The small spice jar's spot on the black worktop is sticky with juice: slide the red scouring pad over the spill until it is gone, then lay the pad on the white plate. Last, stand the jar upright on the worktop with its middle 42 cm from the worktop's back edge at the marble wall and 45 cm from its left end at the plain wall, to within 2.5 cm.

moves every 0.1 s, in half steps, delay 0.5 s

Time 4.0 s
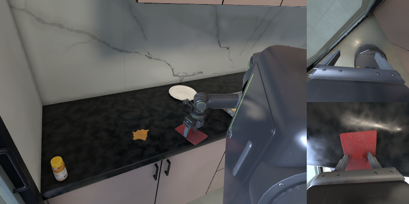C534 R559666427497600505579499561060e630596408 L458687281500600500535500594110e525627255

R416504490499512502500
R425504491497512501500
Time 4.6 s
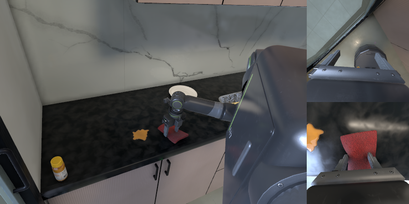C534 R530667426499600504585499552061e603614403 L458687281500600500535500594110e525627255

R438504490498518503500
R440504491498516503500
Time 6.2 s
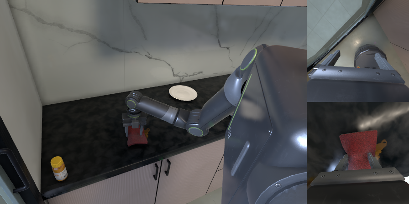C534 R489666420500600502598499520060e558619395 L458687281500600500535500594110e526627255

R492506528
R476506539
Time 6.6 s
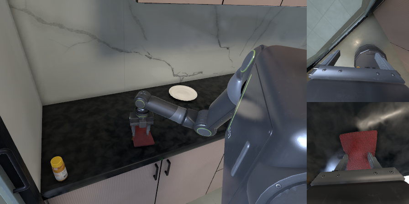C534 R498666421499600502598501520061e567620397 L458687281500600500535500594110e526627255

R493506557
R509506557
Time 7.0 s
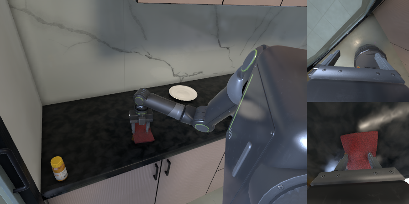C534 R493666430500600501598500520061e562617402 L458687281500600500535500594110e526627255

R530506561
R530506554
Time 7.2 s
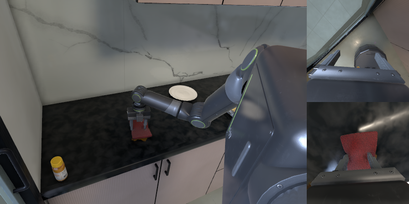C534 R492666435500600501598500520058e560614405 L458687281500600500535500594110e526627255

R525504544504500500540
R517488525512500503540
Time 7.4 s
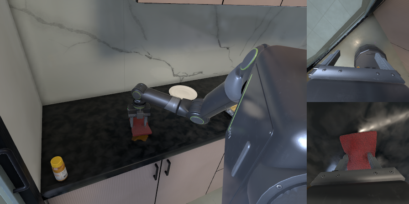C534 R493666440500600501598500520060e560612409 L458687281500600500534500594110e526627255

R512470503521500504536
R510462476530500505500
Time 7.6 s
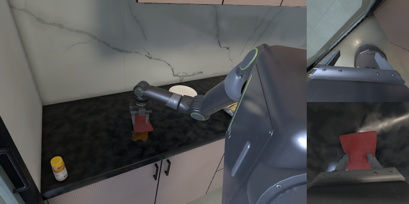C534 R496666446500600501598500520060e562610413 L458687281500600500535500594110e526627255

R511464455535500508500
R511470453531500507500
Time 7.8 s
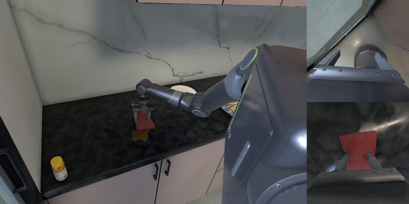C534 R498666450499600502598500520074e563609415 L458687281500600500535500594110e526627255

R508478460525502506500
R504488479515502502500 L500500500
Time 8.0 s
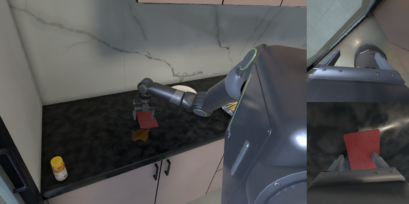C534 R499663451498599512598500520100e567610414 L458687282500600500535500594110e526627255

hold
hold
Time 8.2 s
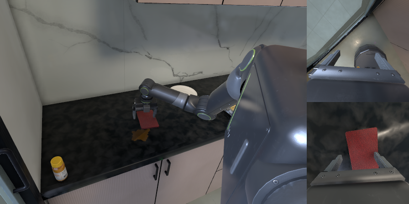C534 R500660447495597522598500520110e571614409 L458687282500600500535500594110e526627255

hold
R513508506500496500500 L501498498
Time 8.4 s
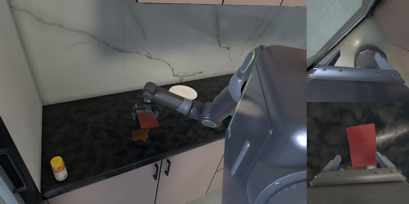C534 R501657442493595532598500520110e574618403 L458687281500600500535500594110e526627254

R523518512500492500500
R525530513500492500500
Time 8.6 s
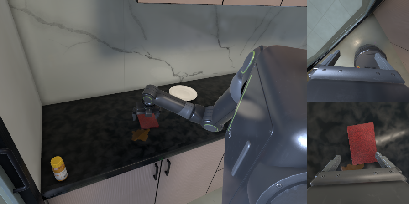C534 R501657442493594534598500519110e574618402 L458687281500600500535500594110e526627255

R523536512500494500460
R515532507500496500460
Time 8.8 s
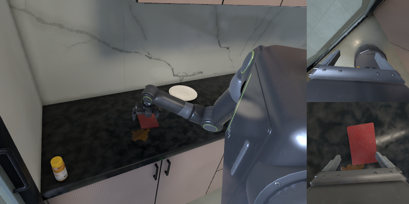C534 R501657442493594534598500519110e574618402 L458687281500600500535500594110e526627255

R504524500500498500460
R499514497
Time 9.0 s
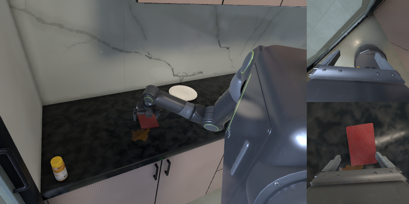C534 R503659443493594534597500522110e577618403 L458687281500600500535500594110e526627255

R499502497500500500460
R504500498500502500490
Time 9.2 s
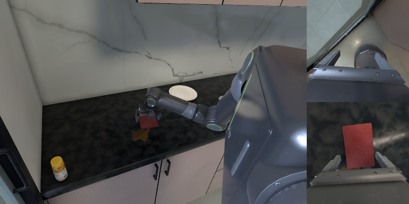C534 R506663445492594533597500525110e579618403 L458687281500600500535500594110e526627255

R503500499500502500490
R503500499500500500490
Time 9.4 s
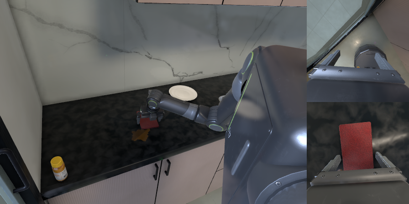C534 R506666445492594533597500525101e580618402 L458687281500600500535500594110e526627255

R503500499500500500490
R504500500500500500490
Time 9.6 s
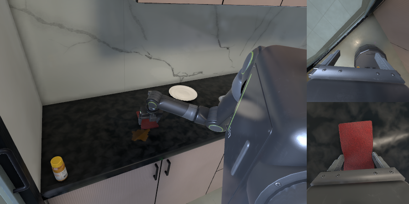C534 R506667445491594533597500526073e580618402 L458687281500600500535500594110e526627255

R503500499500500500490
R503500499500500500490
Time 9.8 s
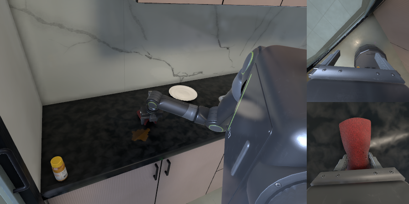C534 R506667445491594533597500525066e580618402 L458687281500600500535500594110e526627255

R501500498500500500490
R501500498500500500490
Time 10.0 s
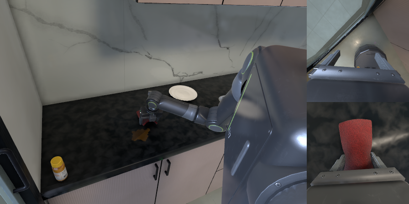C534 R506667445492594533597500525075e580618402 L458687281500600500535500594110e526627255

hold
hold
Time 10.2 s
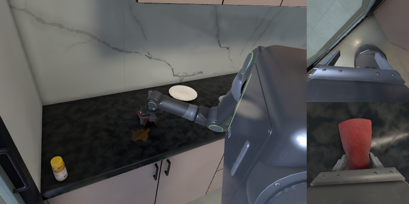C534 R506667445492594533597500525068e580618402 L458687281500600500535500594110e526627255

R501500498500500500490
R501500498502500501490
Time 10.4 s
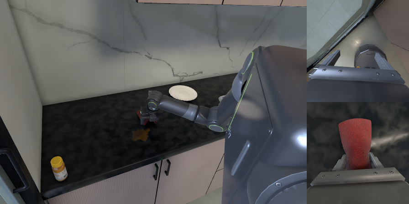C534 R506667445492594533597500525068e580618402 L458687281500600500535500594110e526627255

R501500498502500501490
R501500498500500500490
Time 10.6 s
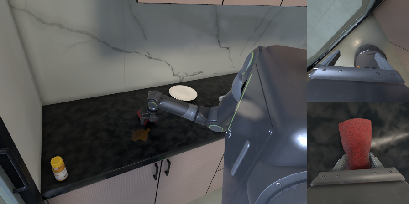C534 R506667445492594533597500525059e580618402 L458687281500600500535500594110e526627255

hold
hold
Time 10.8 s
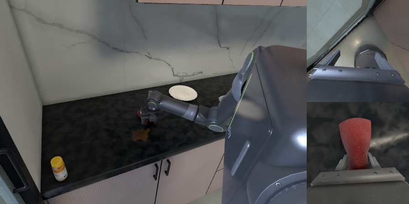C534 R506667445492594533597500525058e580618402 L458687281500600500535500594110e526627255

hold
hold
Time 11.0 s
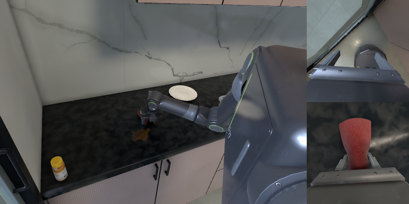C534 R506667445491594534597500525058e580619402 L458687281500600500535500594110e526627255

R501500498500500500490
R501500498500500500490
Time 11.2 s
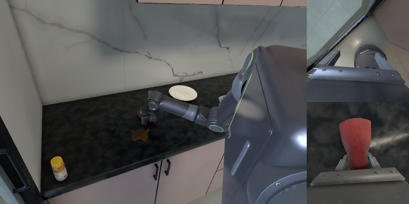C534 R506667445491594533597500525058e580618402 L458687281500600500535500594110e526627255

R501500498500500500490
R501500498500500500490
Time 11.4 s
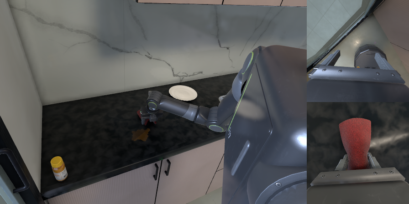C534 R506667445491594533597500525048e580618402 L458687281500600500535500594110e526627255

R501500498500500500490
R501500498500500500490
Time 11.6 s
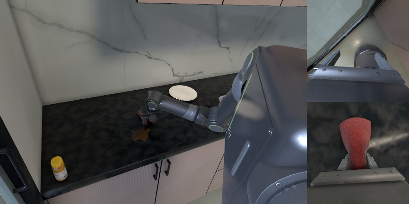C534 R506667445491594533597500525048e580618402 L458687281500600500535500594110e526627255

R501500498500500500490
R501500498500500500490
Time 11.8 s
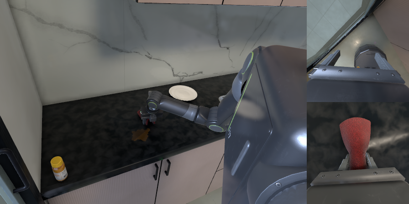C534 R506667445491594533597500525036e580618402 L458687281500600500535500594110e526627255

R501500498500500500490
R501500498500500500491
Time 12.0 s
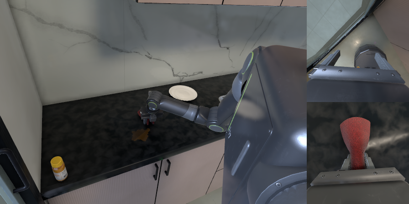C534 R506667445491594533597500525029e580618402 L458687281500600500535500594110e526627255

R500500500500500500494
hold
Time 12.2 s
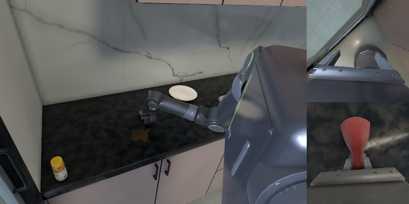C534 R506667445491594533597500525018e580618402 L458687281500600500535500594110e526627255

R500496500
R500478500
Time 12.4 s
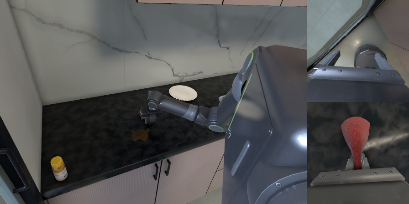C534 R506667445491594533597500525012e580618402 L458687281500600500535500594110e526627255

R503454502
R515434517
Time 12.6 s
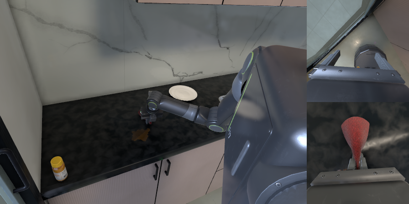C534 R506667445492594533597500525007e580618402 L458687281500600500535500594110e526627255

R531428534
R549452557
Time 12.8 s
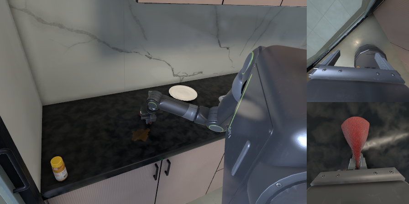C534 R506667445492594533597500525007e580618402 L458687281500600500535500594110e526627255

R563482577
R569496586
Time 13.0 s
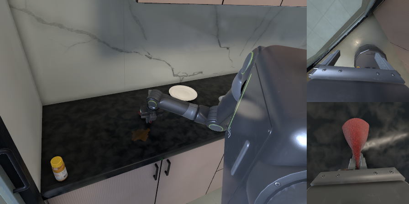C534 R507660446491594533597500525007e580617404 L458687281500600500535500594110e526627255

R570498584
R571498582
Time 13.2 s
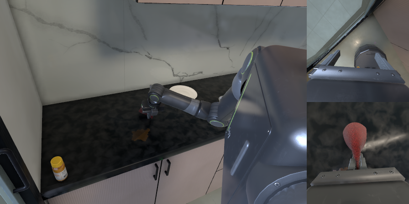C534 R511653451491594533597500525007e584613410 L458687281500600500535500594110e526627255

R568496583
R570496584
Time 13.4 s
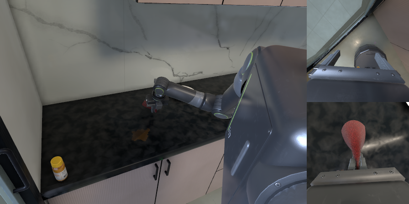C534 R518652460492594533597500525007e591607418 L458687281500600500535500594110e526627255

R570498584
R570498584
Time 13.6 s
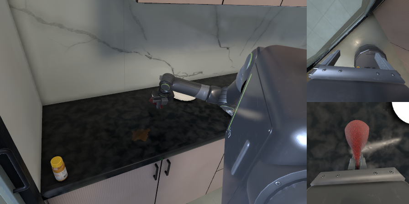C534 R524652468492594533597500525007e597600424 L458687282500600500535500594110e526627255

R568498583
R569498581
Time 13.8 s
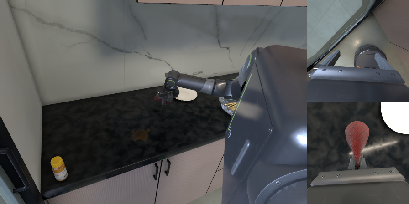C534 R532652477492594533597500525007e602593428 L458687281500600500535500594110e526627255

R569498581
R568496580
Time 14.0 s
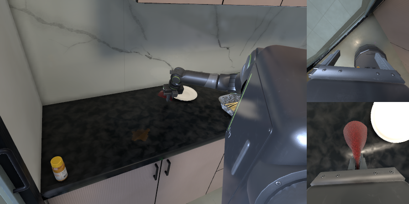C534 R539652487491594533597500525007e606587431 L458687281500600500535500594110e525627254

R564496575
R549496557
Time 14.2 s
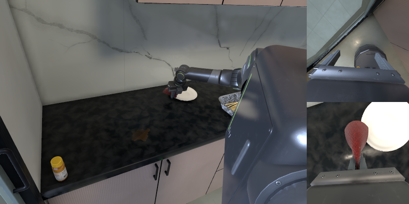C534 R547652496491594533597500525007e607582433 L458687281500600500535500594110e525627254

R533498537
R517498518
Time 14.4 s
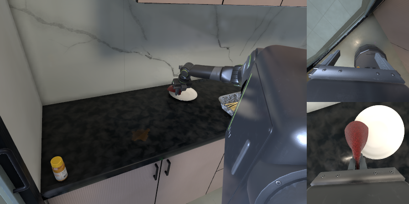C534 R556653508491594533597500525007e606580435 L458687281500600500535500594110e525627254

hold
hold
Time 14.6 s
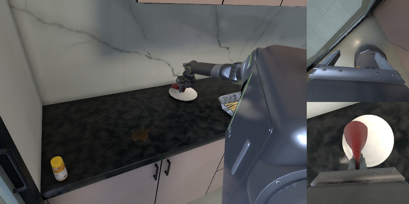C534 R562652515491594533597500525007e603578437 L458687281500600500535500594110e525627254

hold
hold
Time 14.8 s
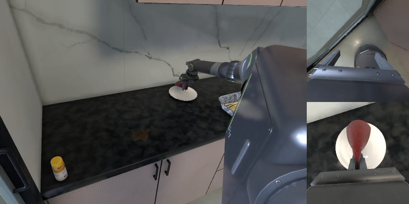C534 R566652520491594533597500525007e600578438 L458687281500600500535500594110e525627254

hold
R500498496
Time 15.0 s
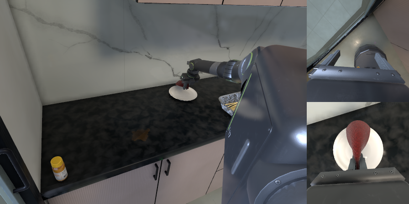C534 R566652521491594533597500525007e599578438 L458687281500600500535500594110e525627254

hold
R500496496
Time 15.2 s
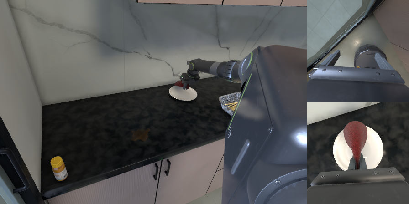C534 R566652521491594533597500525007e599578438 L458687281500600500535500594110e525627254

R500496496
hold
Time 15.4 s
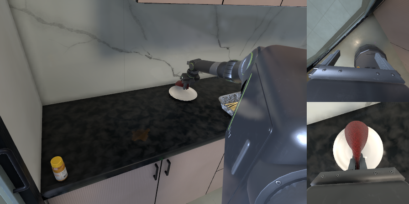C534 R566652521491594533597500525007e599578438 L458687281500600500535500594110e525627254

hold
hold
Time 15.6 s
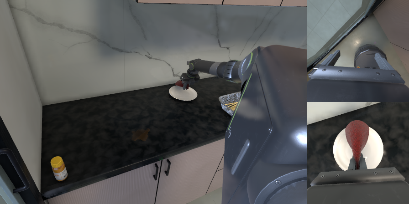C534 R566653520491594533597500525007e599578438 L458687281500600500535500594110e525627254

hold
R503510495
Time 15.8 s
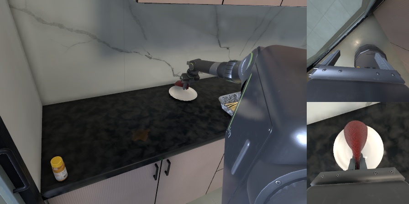C534 R566652520491594533597500525007e599578438 L458687281500600500535500594110e525627254

R504522493
R504530490
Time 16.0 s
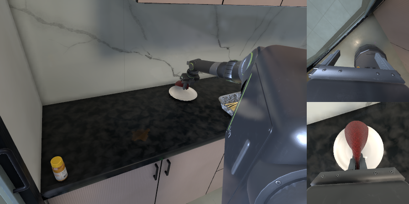C534 R566652520491594533597500525007e599578438 L458687281500600500535500594110e525627254

R504530490500500500540
R505528492500500500540
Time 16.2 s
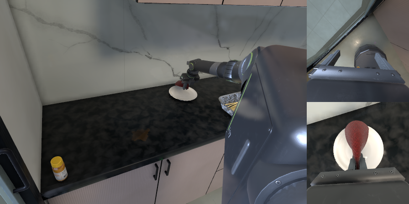C534 R566652520491594533597500525007e599578438 L458687281500600500535500594110e525627254

R505524492500500500540
R503514492502500501540
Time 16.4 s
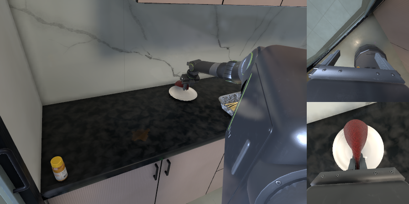C534 R566655520491594533597500525007e598580438 L458687281500600500535500594110e525627254

R502500497502500501540
R502496497500500500540
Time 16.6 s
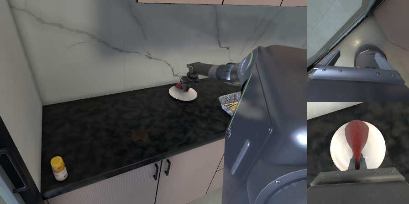C534 R566659519491594533597500525007e597582437 L458687281500600500535500594110e525627254

R499496497500500500540
R499496497500500500540
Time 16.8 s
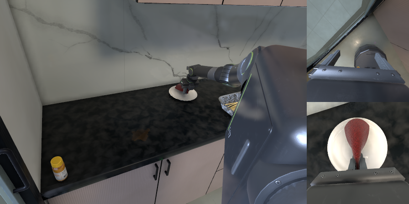C534 R567662519492594533597500525007e595583436 L458687281500600500535500594110e525627254

R502496497500500500540
R502496497500500500540
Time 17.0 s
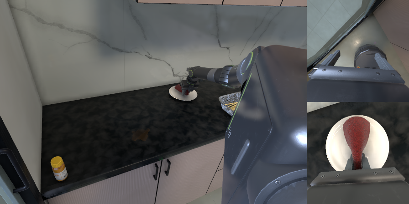C534 R567663519491594533597500525041e596584436 L458687281500600500535500594110e525627254

R502496497500500500540
R502496497500500500536
